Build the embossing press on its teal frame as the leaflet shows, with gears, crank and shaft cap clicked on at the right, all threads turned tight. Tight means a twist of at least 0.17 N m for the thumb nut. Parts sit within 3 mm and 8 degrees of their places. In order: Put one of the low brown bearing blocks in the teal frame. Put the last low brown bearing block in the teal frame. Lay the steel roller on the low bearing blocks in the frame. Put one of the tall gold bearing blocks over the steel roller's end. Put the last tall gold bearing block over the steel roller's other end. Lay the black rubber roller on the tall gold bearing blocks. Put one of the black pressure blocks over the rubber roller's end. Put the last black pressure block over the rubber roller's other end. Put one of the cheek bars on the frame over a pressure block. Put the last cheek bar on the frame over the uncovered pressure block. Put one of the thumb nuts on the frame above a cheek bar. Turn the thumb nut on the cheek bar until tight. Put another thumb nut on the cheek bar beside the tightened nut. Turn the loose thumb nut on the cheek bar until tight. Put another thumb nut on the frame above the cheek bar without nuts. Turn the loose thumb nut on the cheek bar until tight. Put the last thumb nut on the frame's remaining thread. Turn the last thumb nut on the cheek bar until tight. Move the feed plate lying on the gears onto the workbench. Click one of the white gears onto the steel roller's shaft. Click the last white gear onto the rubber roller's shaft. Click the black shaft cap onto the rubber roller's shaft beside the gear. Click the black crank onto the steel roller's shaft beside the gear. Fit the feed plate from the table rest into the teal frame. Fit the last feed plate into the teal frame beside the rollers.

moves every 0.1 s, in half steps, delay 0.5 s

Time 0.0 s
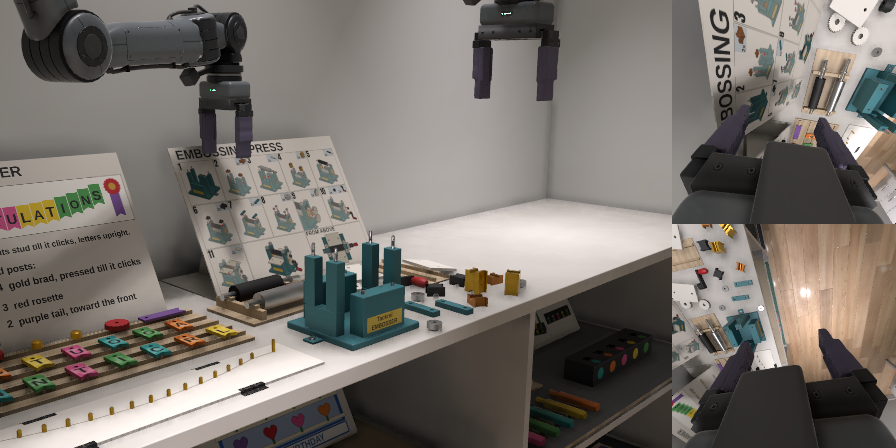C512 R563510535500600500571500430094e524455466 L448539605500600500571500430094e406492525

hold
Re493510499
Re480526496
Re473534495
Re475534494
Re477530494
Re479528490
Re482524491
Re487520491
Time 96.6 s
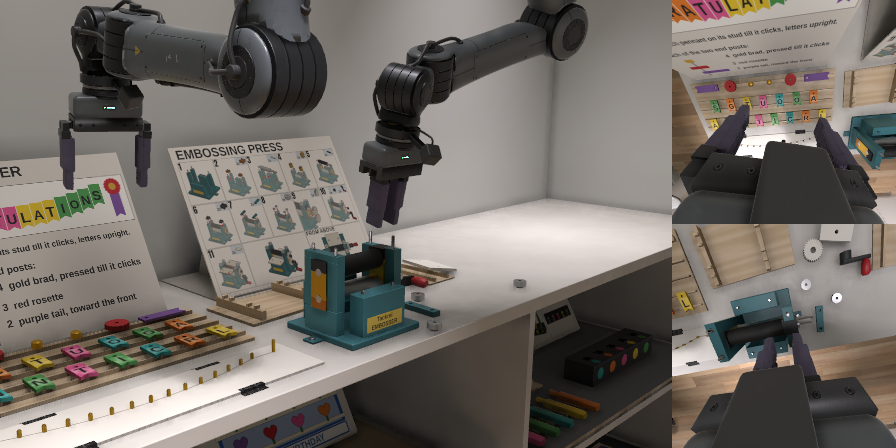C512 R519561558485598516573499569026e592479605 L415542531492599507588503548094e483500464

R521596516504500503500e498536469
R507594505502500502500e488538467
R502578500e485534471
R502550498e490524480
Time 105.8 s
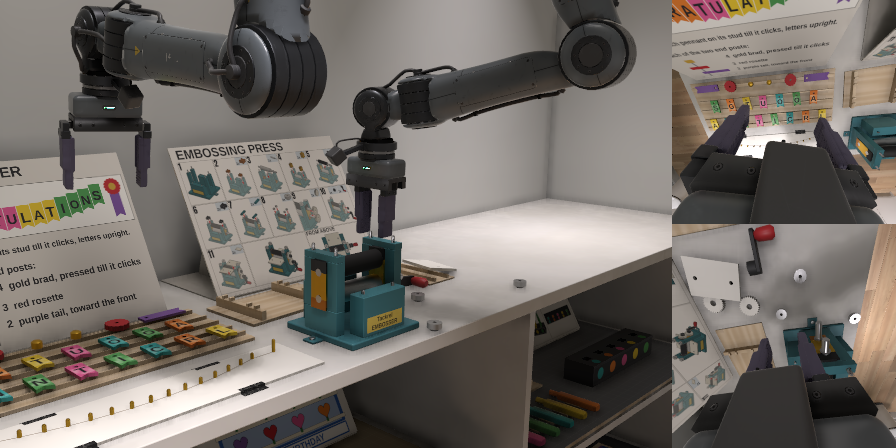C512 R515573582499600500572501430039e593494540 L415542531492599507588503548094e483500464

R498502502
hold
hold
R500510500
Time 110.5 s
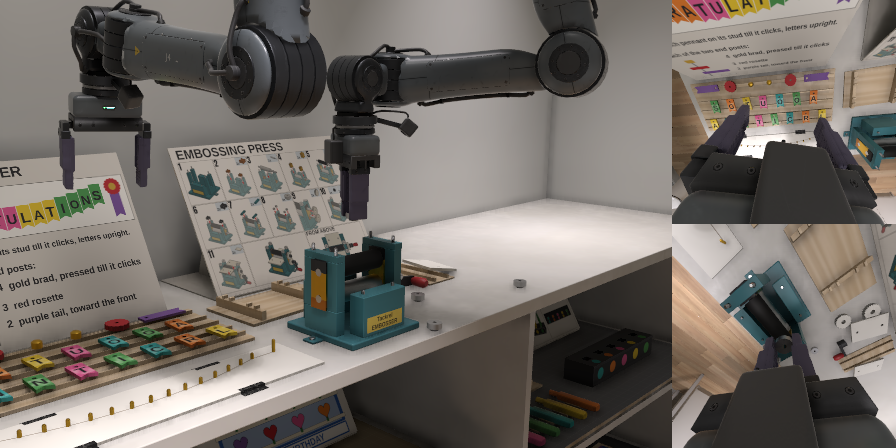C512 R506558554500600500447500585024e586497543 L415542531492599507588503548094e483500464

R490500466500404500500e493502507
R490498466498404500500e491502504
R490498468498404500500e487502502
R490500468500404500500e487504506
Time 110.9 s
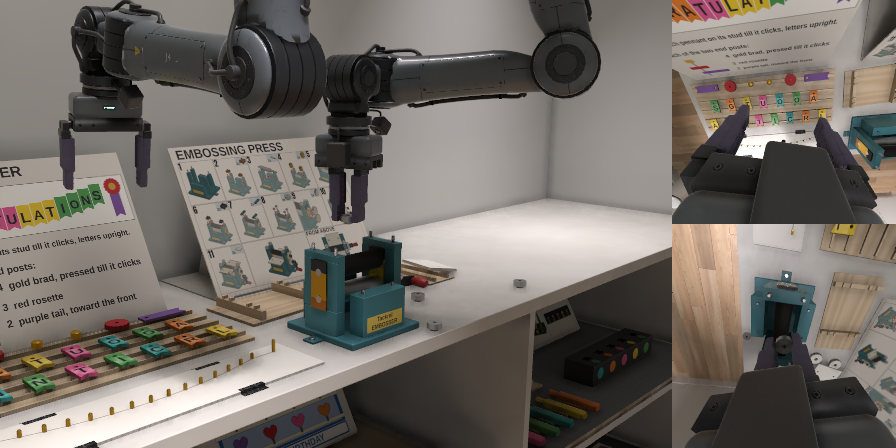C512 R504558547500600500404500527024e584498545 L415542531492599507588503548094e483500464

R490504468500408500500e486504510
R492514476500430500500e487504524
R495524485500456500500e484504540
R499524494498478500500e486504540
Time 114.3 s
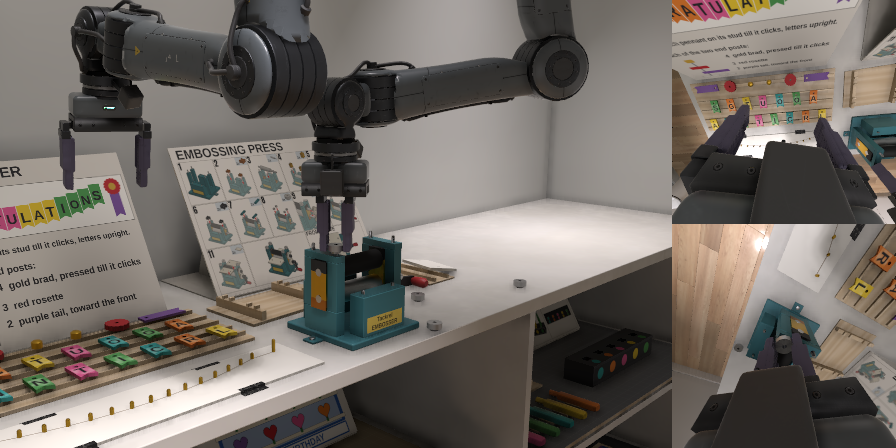C512 R500566534501600500406501534024e584498560 L415542531493599507588503548094e483500464

R500502498500616500500
R500502498500616500500
R500502498500616500500
R500502498500614500500
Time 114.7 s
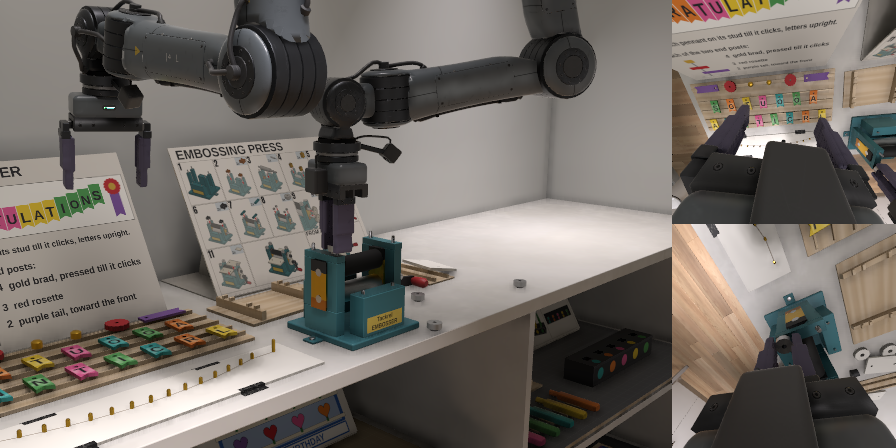C512 R500566533500600500466500594024e585498561 L415542531493599507588503548094e483500464

R500502498500614500500
R498502498500614500500
R498502500500616500500
R498502500500616502500
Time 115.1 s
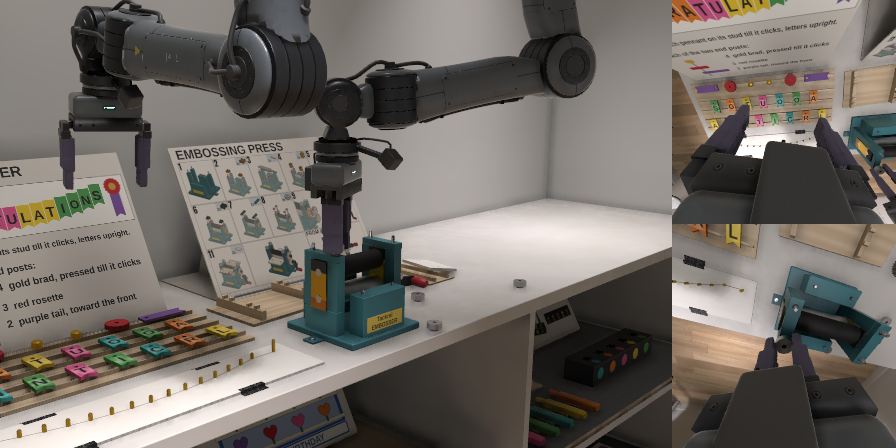C512 R500566533500600500551500586024e584498560 L415542531492599507588503548094e483500464

R498502500500616502500
R500502500500614500500
R500502500500614500500e485502475
R500502500500616502500e496500487
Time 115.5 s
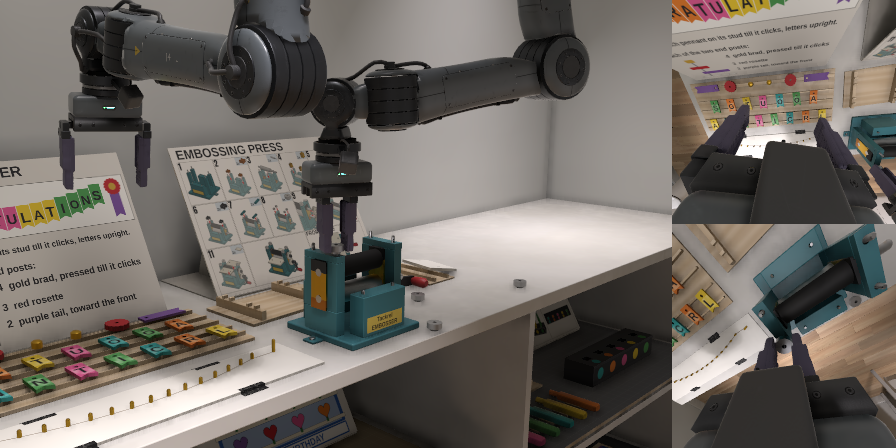C512 R500566533500600500599500516024e581499558 L415542531492599507588503548094e483500464

R500502500500612502500e500500498
R500502500500594500500e500500500
R500502500500574500510e499498496
R500502500500542500508
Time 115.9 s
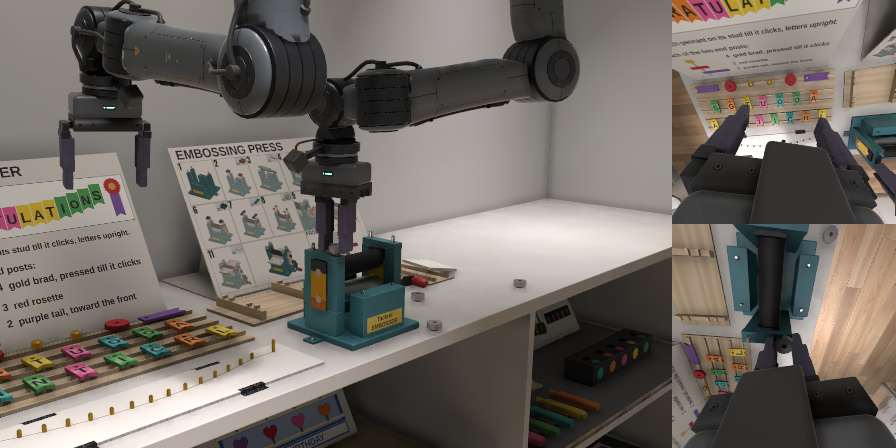C512 R499566533500600501575501434024e576500554 L415542531492599507588503548094e483500464

hold
hold
R500500498500500500500
hold
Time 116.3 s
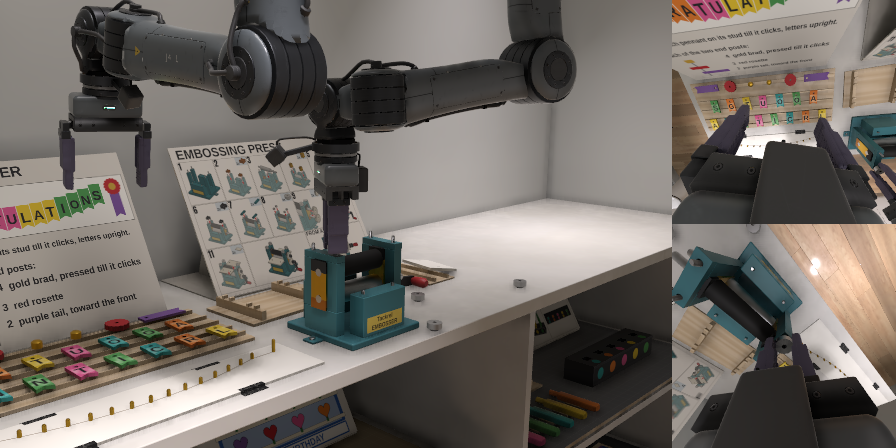C512 R499566533500600501515501401024e576500554 L415542531492599507588503548094e483500464

R500500500500496500500
R500500500500472500500
R500500500500444500500
R500500500500418500500
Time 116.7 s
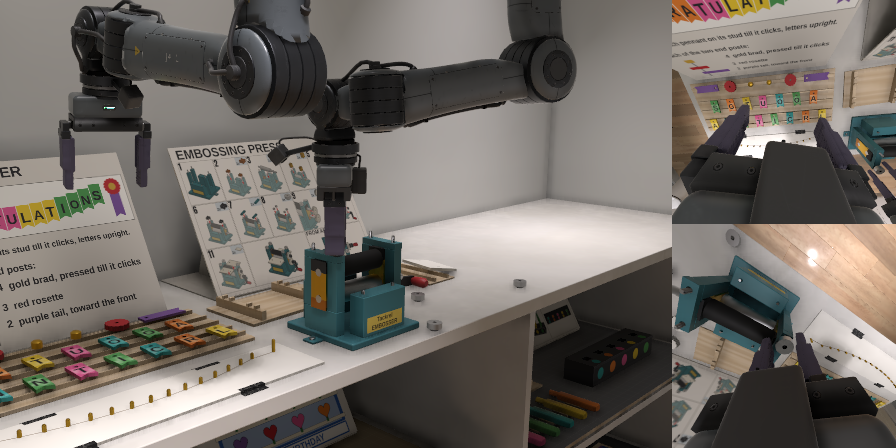C512 R500567533500600501496501400032e576500553 L415542531493599507588503548094e483500464

R502500500498400500500
R502500500498392500500
R502500500498392500500
R500500500500394500500
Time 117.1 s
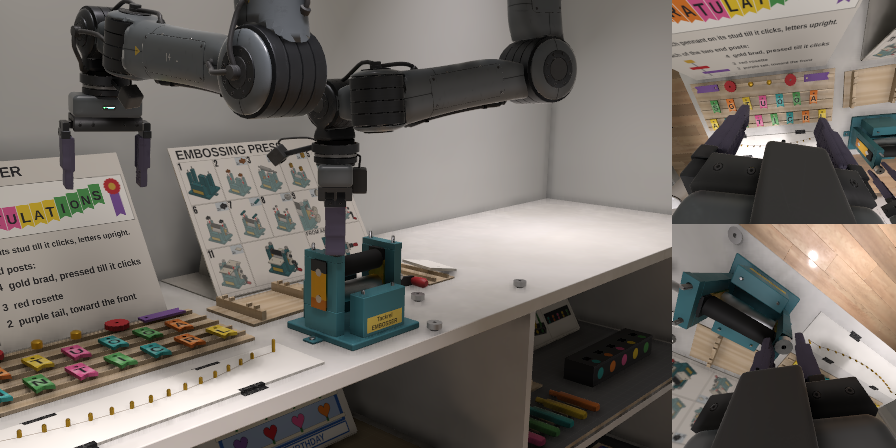C512 R499567533500600501511501401032e577500555 L415542531492599507588503548094e483500464

R500498500500394500500
R498498502498392500500
R500500500498392500500
R500500498498392500500
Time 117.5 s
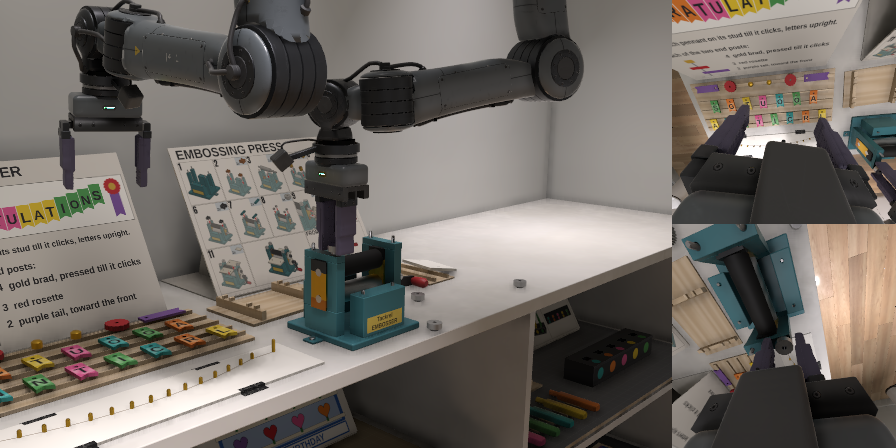C512 R500567533500600501578500437032e581499558 L415542531493599507588503548094e483500464

R500500500500392500500
R500500500500392500500
R500500500498394500500
R500500500498394500500
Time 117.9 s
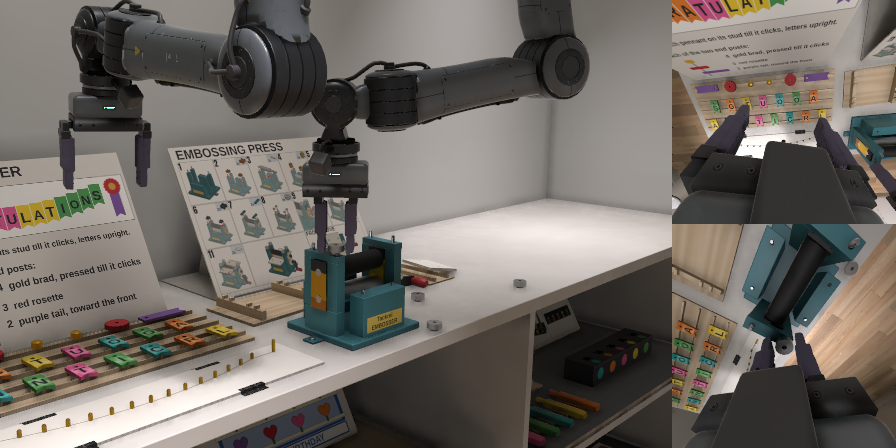C512 R500566534500600501600500505032e583498560 L415542531492599507588503548094e483500464

R500500500500392500500
R500500500500392500500
R500502500500392500500
R500502500500392500500
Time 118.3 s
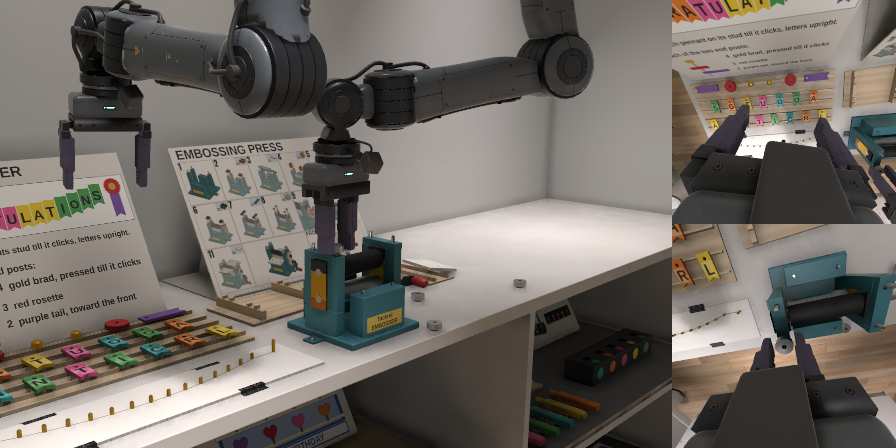C512 R500566533500600501554499584032e585498561 L415542531492599507588503548094e483500464

R500500500500392498500
R498498500500392498500e474506497
R498500500500394500500
R500500502500394500500
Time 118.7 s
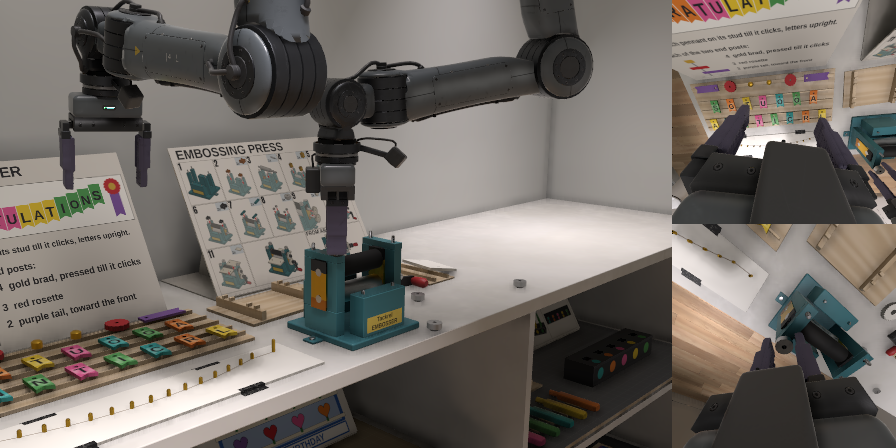C512 R500566533500600500474500597032e584498562 L415542531492599507588503548094e483500464

R500500500500392498500
R500500498500392498500
R500500500500392500500e479502502
R500502500498392498500e494502497
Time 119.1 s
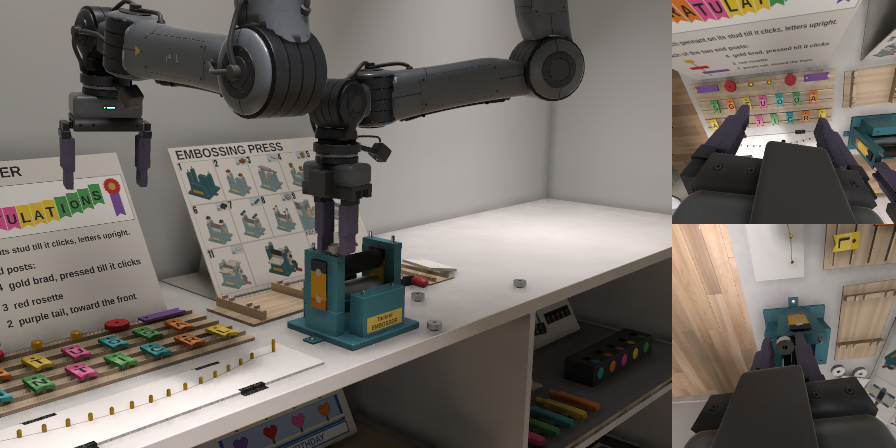C512 R500566533500600500416500554032e580499562 L415542531492599507588503548094e483500464

R500502498500394498500e499500494
R500500498500392500500e502500498
R500500502500392500500e500500500
R502498500500392500500e500498500
